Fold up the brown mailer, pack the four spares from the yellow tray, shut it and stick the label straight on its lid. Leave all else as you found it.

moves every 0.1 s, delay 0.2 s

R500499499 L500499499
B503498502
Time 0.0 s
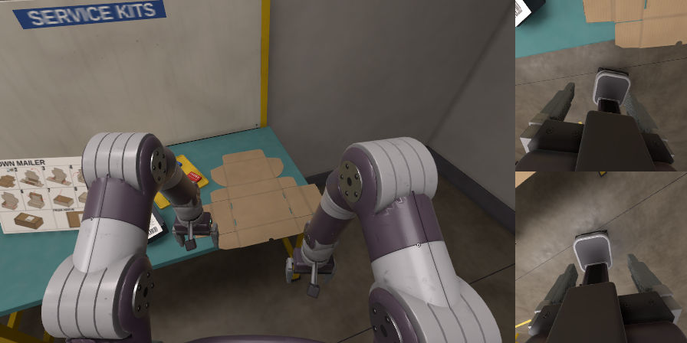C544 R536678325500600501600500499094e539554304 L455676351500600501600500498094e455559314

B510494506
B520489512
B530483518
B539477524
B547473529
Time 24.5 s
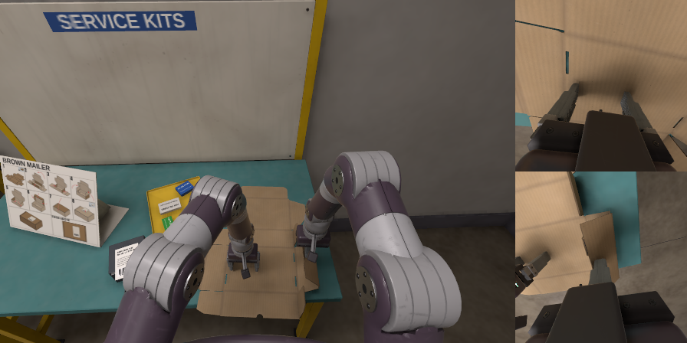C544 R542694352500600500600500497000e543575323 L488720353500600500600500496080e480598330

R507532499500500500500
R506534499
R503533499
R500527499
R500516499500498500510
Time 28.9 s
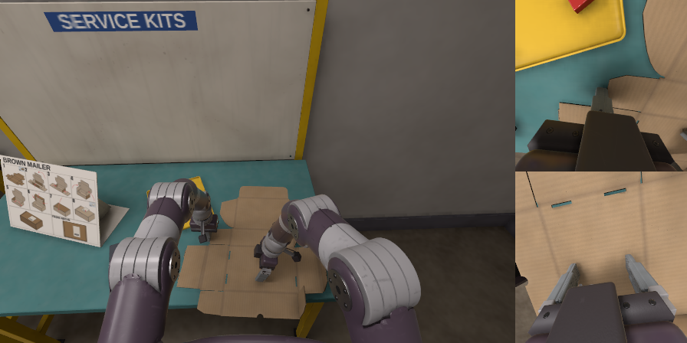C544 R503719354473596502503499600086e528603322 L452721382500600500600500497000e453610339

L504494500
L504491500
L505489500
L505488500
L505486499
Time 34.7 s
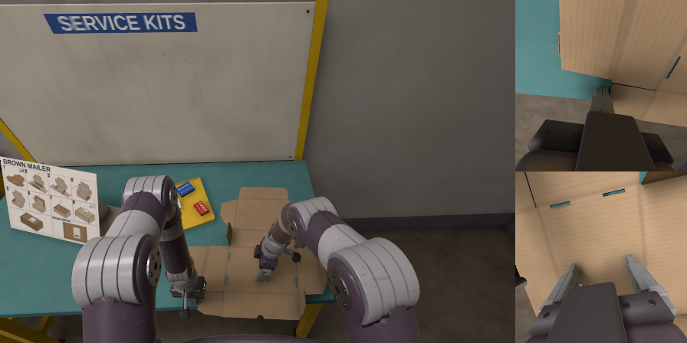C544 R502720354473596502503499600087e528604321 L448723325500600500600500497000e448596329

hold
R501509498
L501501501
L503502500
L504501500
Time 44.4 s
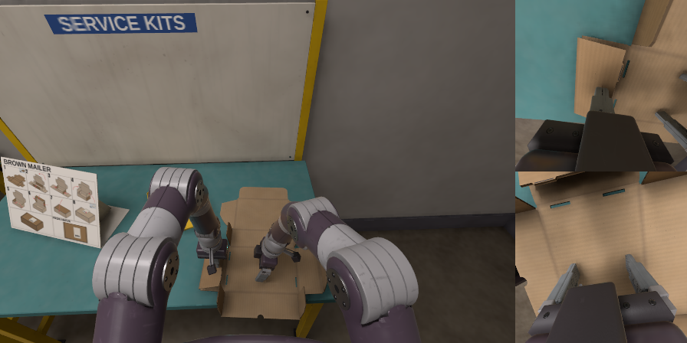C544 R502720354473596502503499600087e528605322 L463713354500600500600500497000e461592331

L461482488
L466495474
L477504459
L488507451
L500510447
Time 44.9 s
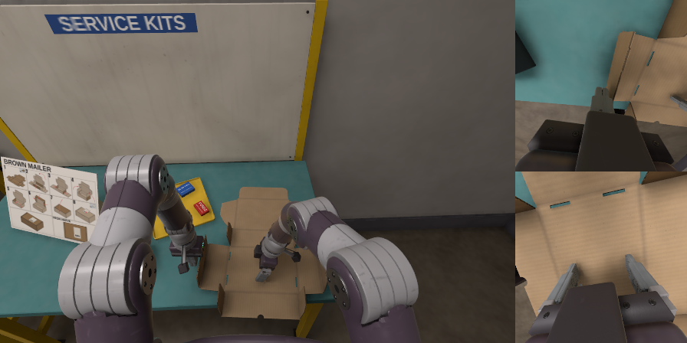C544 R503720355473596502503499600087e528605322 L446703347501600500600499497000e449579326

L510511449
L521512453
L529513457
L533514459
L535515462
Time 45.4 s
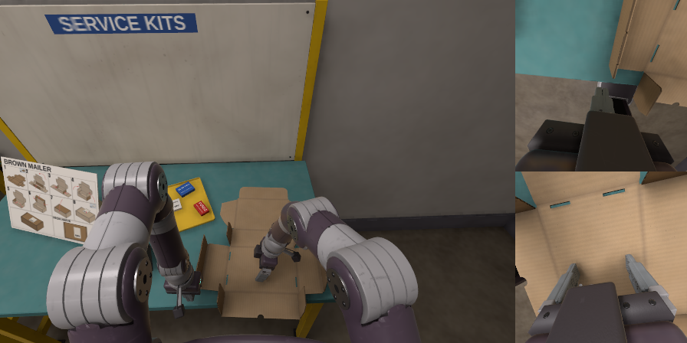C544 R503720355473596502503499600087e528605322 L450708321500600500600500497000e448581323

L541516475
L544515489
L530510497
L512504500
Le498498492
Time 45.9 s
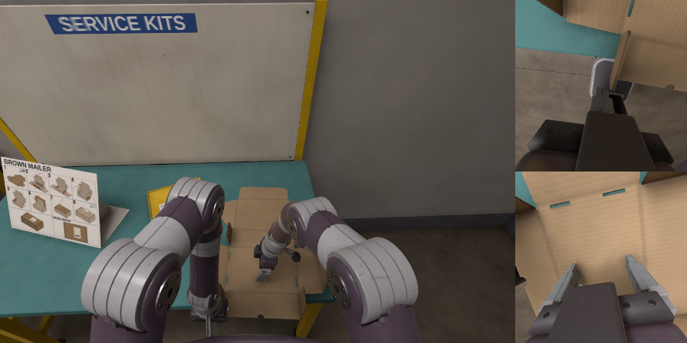C544 R502720355473596502503499600087e527605322 L470716307499600500600501497000e475591321

hold
hold
hold
hold
hold
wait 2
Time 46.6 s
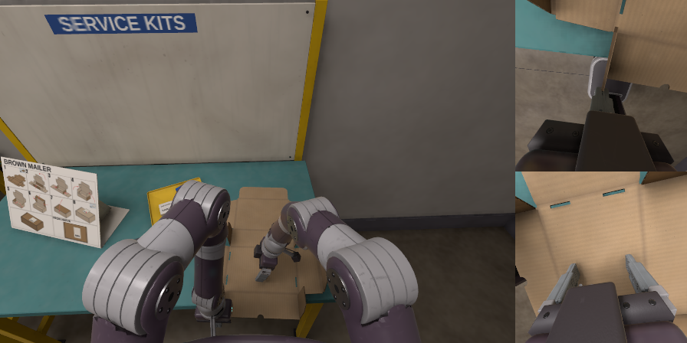C544 R502720355473596502503499600087e528605322 L471717308500600500600500497000e475591320

L500500502
hold
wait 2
R500511498 L501501503
R500512498 L502501505500499500500
R500513498 L501495507
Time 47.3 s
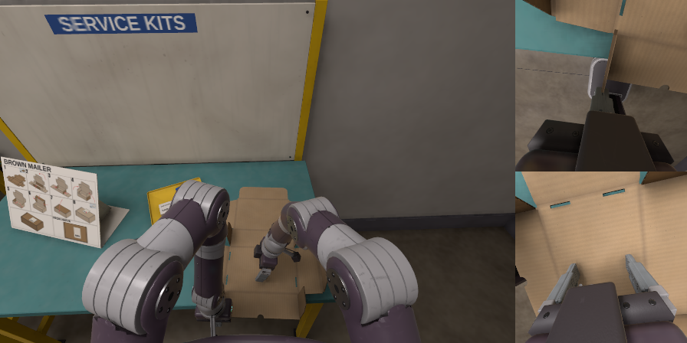C544 R502720355473596502503499600087e528605322 L471717308500600500600500497000e475591320

L500487507
L500482509
L501480513
L501478518
L501478525
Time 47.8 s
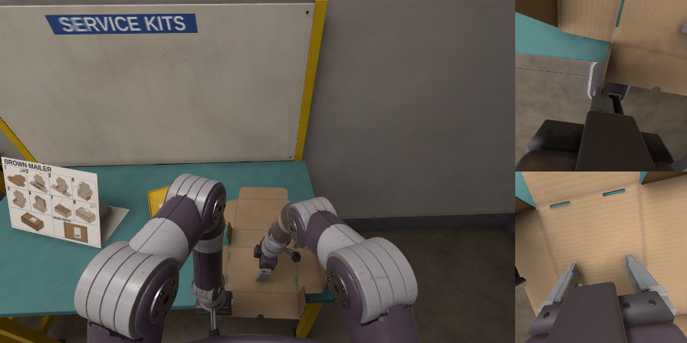C544 R502720355473596502503499600087e528605323 L471711312501600500600499498000e474586320

L501480532
L502483539
L503490543e494493502
L503498545
L502505543
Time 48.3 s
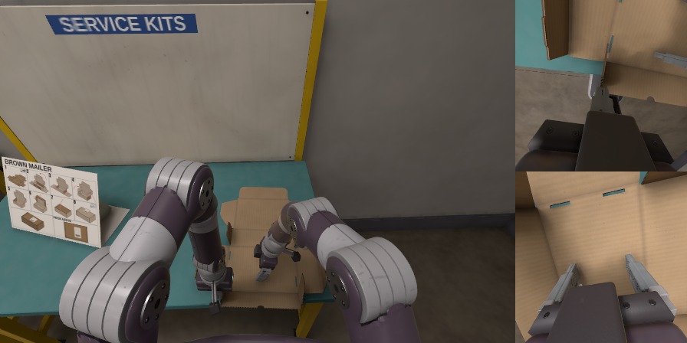C544 R502720355473596502503499600087e528605323 L471701325500600500600500498000e470575319

L501509538
L501511532
L501510526
L501507516
L501501509
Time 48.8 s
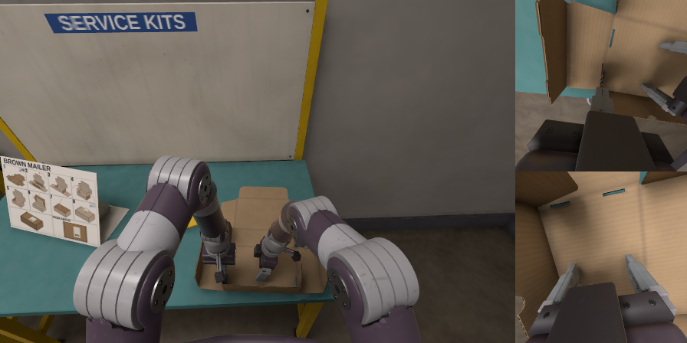C544 R502720355473596502503499600087e528604322 L472703345500600499600500498000e468579324

L500485510
L500471518
L501475534
L502488548
L502497556503500500500
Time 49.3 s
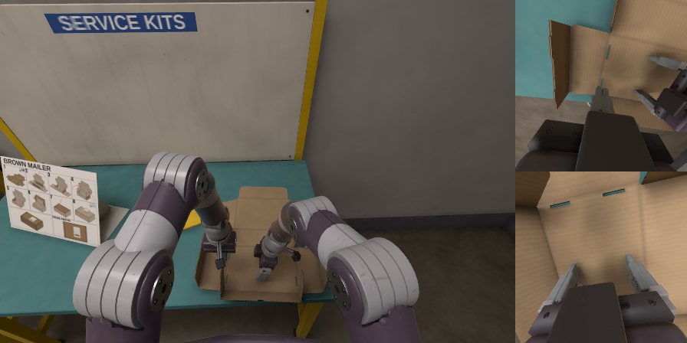C544 R502720355473596502503499600087e528604323 L472696351500600500600500498000e467576324

L502499558508500500500
L502500557511500500500
L502500557511500500500
L502501557511500500500
L502504555512500500500
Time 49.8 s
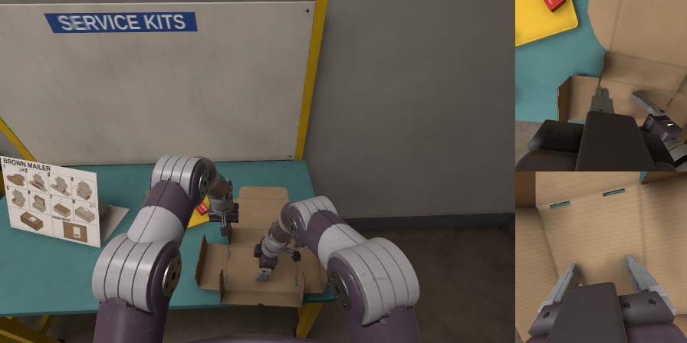C544 R502720355473596502503499600087e528604322 L473694383500599512600500497000e466585331

L501519541510500500500
L501535525508500500500
L501548509
L501549500
L500527494
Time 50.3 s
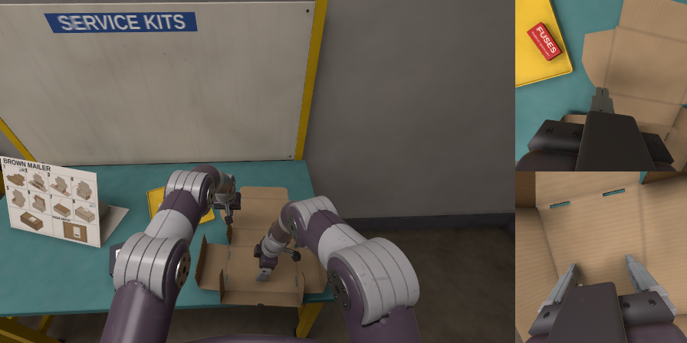C544 R502720355473596502503499600087e528604322 L474707400500597525600500497000e466603337

L500500491
L500483488
L500481484
L500479480499500500500
L500478476498500500500
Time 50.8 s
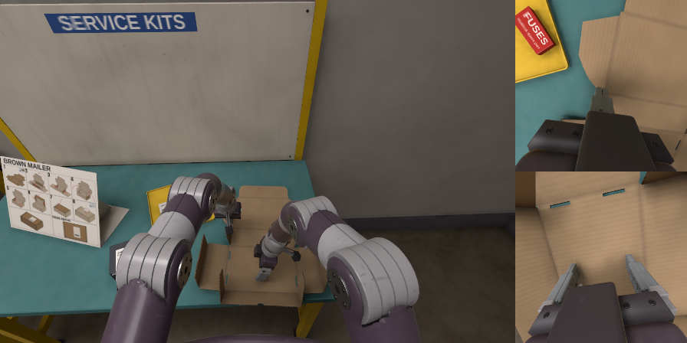C544 R502720355473596502503499600087e528604322 L473708395500596527600500497000e466600335

L499481470497500500500
L498486463496500500500
L498493459496500500500
L499500457496500500500
L499508459
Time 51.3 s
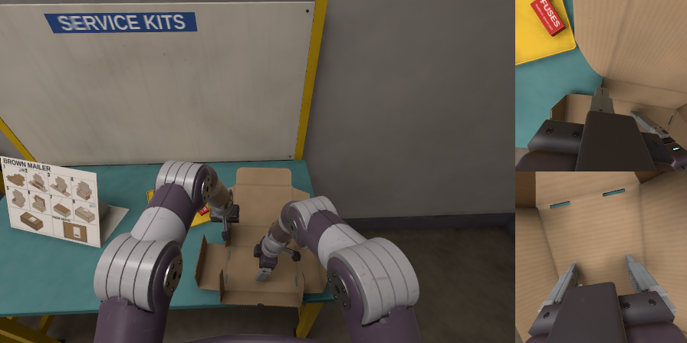C544 R502720355473596502503499600087e528604322 L473698383501597526600500497000e466587330

L498513462496500501500
L498516468
L499515476
L500512484
L500509492
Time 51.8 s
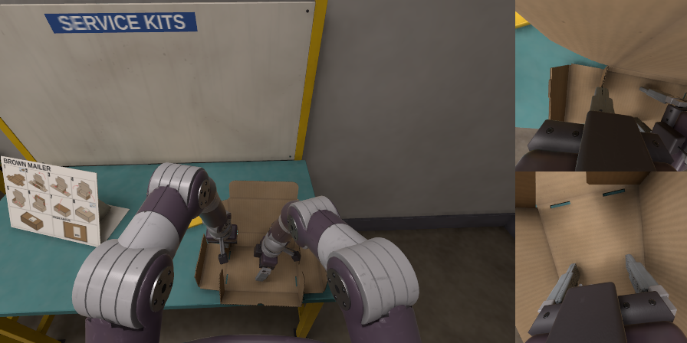C544 R502720355473596502503499600087e528604323 L473702364501597522600500497000e466582324

L500505497
hold
hold
hold
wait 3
R501492498
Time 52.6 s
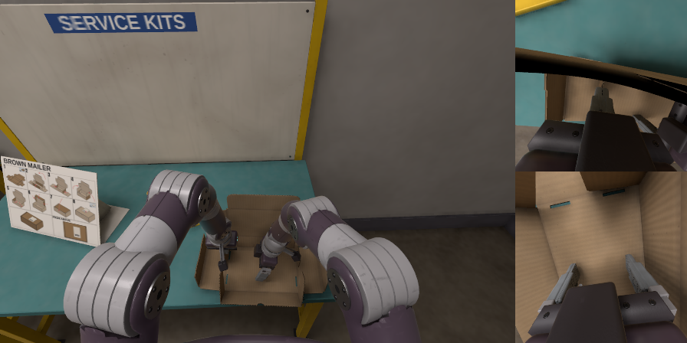C544 R502720355473596502503499600087e528604323 L473704361501597522600500497000e467584321

R504471497
R510454497500500498500
R518452490500500494492
R525455487499500492500
R530460485499500492486
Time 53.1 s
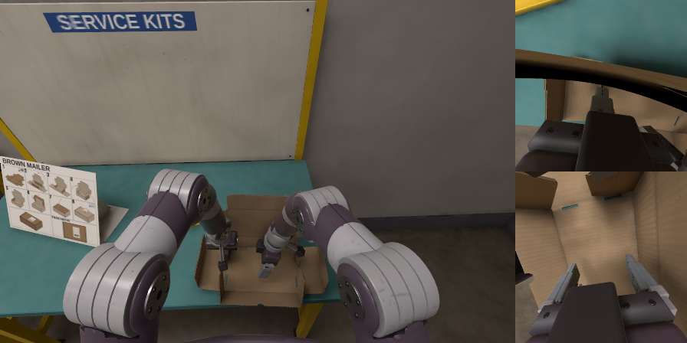C544 R505707352475597501503499600087e529594319 L473704360501598522600500497000e467584320

R535471479499499491500
R540482474498499490496
R542491470498500490500
R541499470499500491497
R534514476499499492500
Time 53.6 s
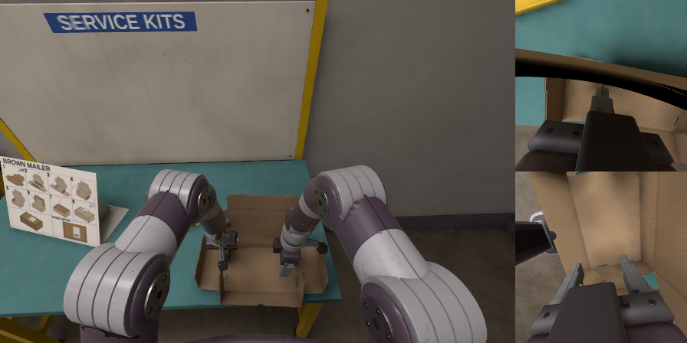C544 R523692342490599501503500600069e535574312 L473704361501598522600500497000e467584321

R526525486499500494500
R515521502499500496500
R506510516
R501503523
R501505522 L499504499499500500500
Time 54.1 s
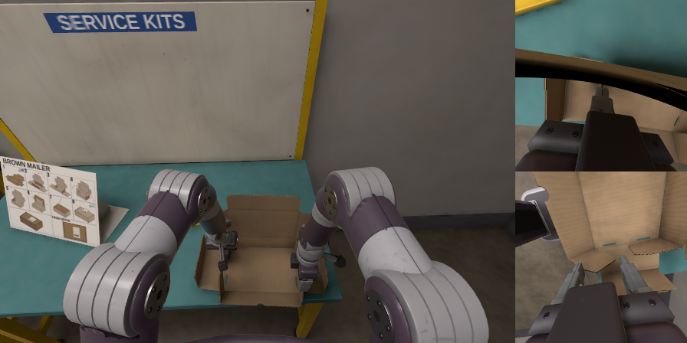C544 R536699336499600499502501600066e539576314 L473704360500598522600500497000e466584320

R501507521
R500509520
R500511519
R500513516
R500511511
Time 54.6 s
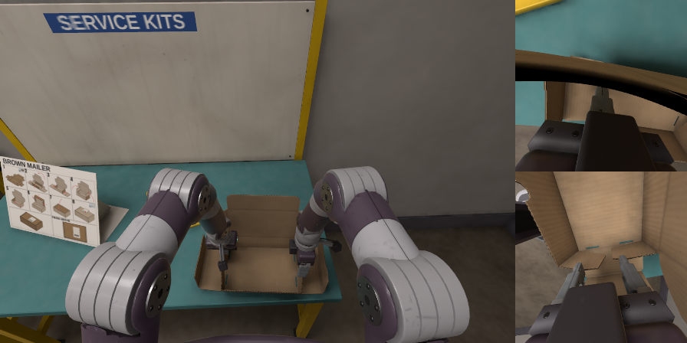C544 R536700348500600498502502600066e540580319 L473704361501598521600500497000e466584321

R500509505
hold
hold
hold
hold
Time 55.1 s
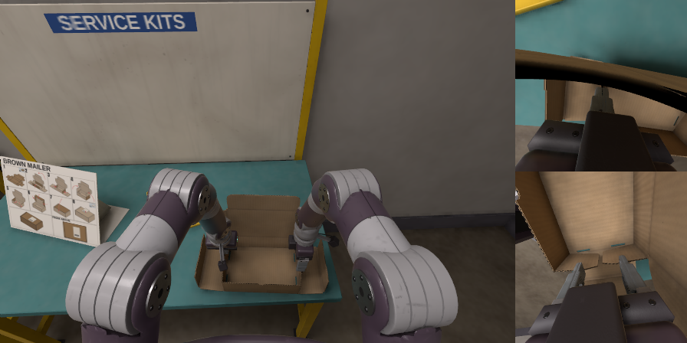C544 R537702353500600499502501600065e540584322 L473704361501598521600500497000e467584322

hold
L498494498494499500500
L497485496489499500500
L498479496487500500500
L499477495487501500500
L491476490486501495500
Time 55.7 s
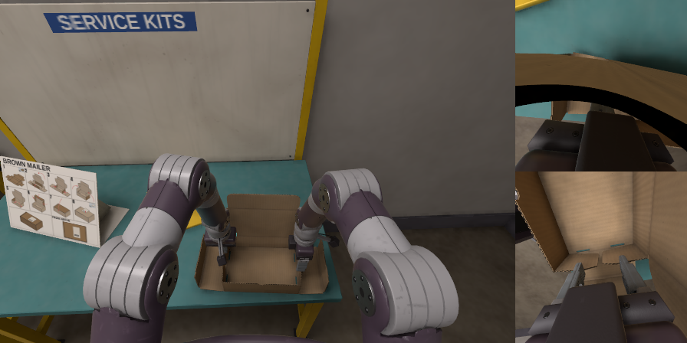C544 R537702353500600500502500600065e540584321 L472700359500599512600500498000e467579326

L479477483486501484500
L470482477487502474540
L465488475490502468540
L469501478495501467540
L480519484501498468540
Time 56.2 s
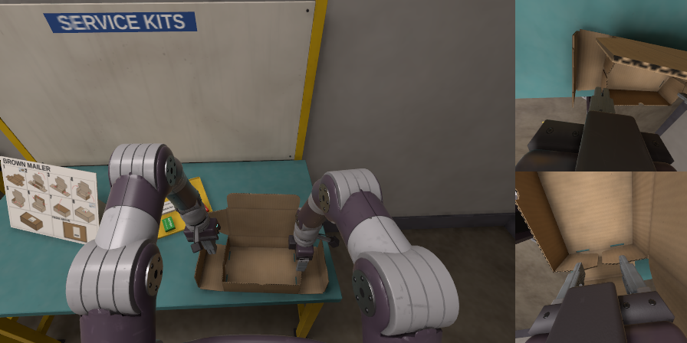C544 R537702353500600500502500600065e540584322 L460689350530595487595470497033e446573325

L492535491505495472540
L501545496508493476522
L508543499508494483500
L514534499
L516522500
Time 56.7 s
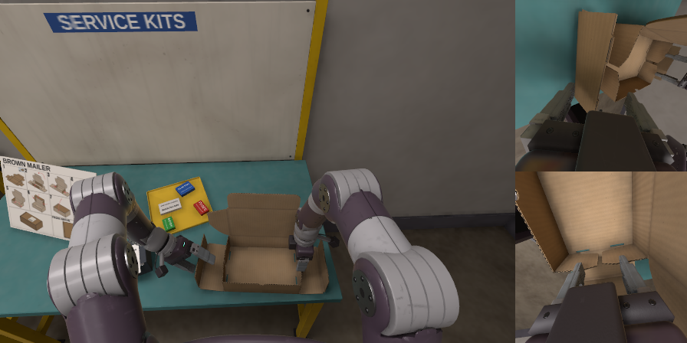C544 R537702353500600500502500600065e541584321 L456704345568573495573432499094e426593327

L514511500
L510502500
L507495500
L507490500499500500500
L510484499498502500500
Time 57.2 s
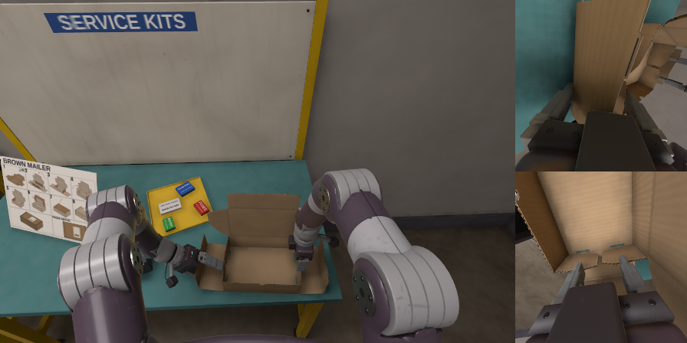C544 R537702353500600500502500600065e540584322 L462712345570571498571430498094e427604329

L513480499498503500500
L515480499498502501500
L517481499498502502500
L519483499498502502500
L521486499498502502500
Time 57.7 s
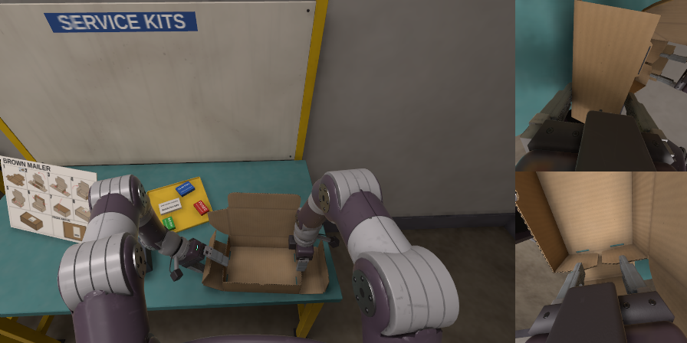C544 R537702353500600500502500600065e541584322 L467703345569572494572431498094e432597329

L523490499498502503500
L523494499498502503500
L521496499498502502500
L513500499498502502482
L503504499497503504500
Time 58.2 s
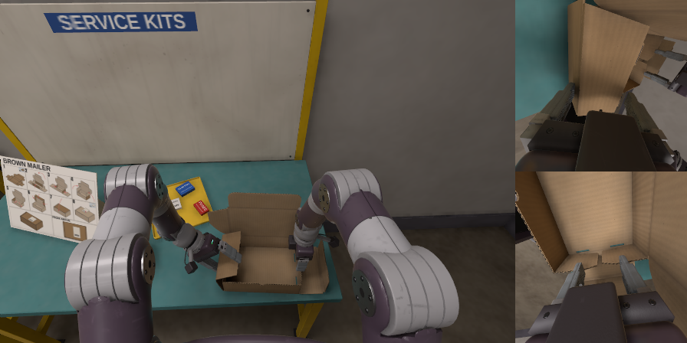C544 R537702353500600500502500600065e540584322 L478698345564576489576435498094e442589330

L496508499495504507470
L496510499495504512500
L497511499496503516493
L498510499497503518500
L499510498496503519497
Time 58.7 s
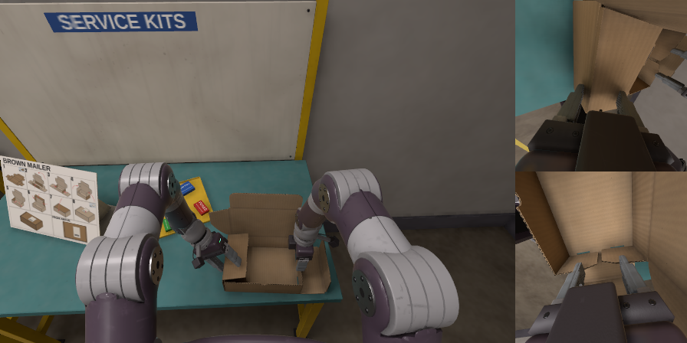C544 R537702353500600500502500600065e541584321 L478701344552583480584446498055e449589331

L500510496495502520500
L499511495494502520497
L499512496494502520500
L498513496494502519495
L497514496494501519497
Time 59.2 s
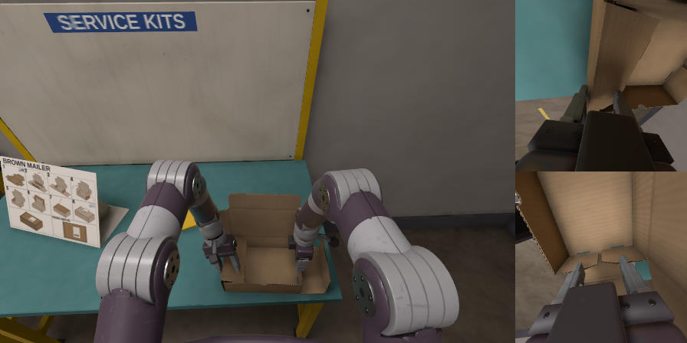C544 R537702353500600500502500600065e540584321 L477707343518593469598480498049e463590333

R501505497 L497515496494501515500
R501504497 L497515496494501508500
L498514497496500503500
L498514497497500501500
L495511498498500500500
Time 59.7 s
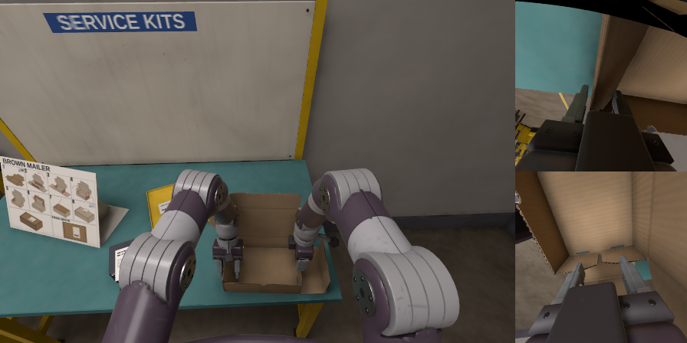C544 R537702353500600500502500600066e540583321 L476714342499592460600500497046e470598334

L490506499
L488503499500500500487
R499504499 L491502499
L495501498499499500483
L497500497
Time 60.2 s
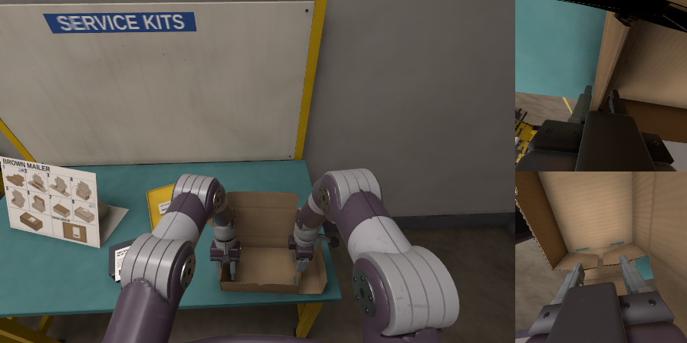C544 R536702353500600500502500600067e540584322 L473717342499591459600500497035e468602336

L500499498498499501490
L500498498499500501490
L501498499499500501492
L501498499499500501492
L502498500499500500493
